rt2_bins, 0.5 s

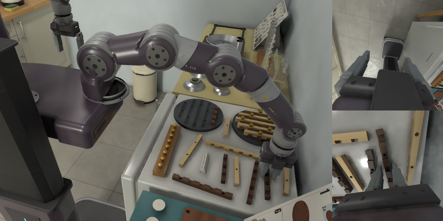R 134 -716 25, 1 1 -100, 0 -100 -1, 27. L 387 147 231, 0 0 -100, 0 -100 0, 94. Base. Camera -475 -504 704, 76 19 -62, 27 -96 3

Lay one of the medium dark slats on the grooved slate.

0 128 128 125 128 128 128 182 128 128 128 128 128 128 0 128 128 128
